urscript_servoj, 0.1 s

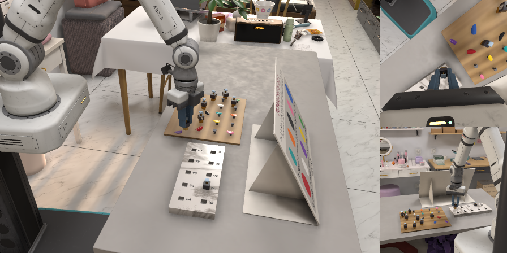R joints -3 32 118 1 30 39, 524 28 105, 0 1 -100, 60 80 1, 18. Torso joints 543. Base. Camera 606 -848 699, -6 82 -57, 100 9 1
servoj([-0.0591, 0.5660, 2.0533, 0.0098, 0.5188, 0.6890])
rq_move(213)
set_torso([0.543])
set_base([0.000, 0.000, 0.0000])

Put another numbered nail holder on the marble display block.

servoj([0.0768, 0.5845, 2.0188, 0.0094, 0.5326, 0.9551])
rq_move(224)
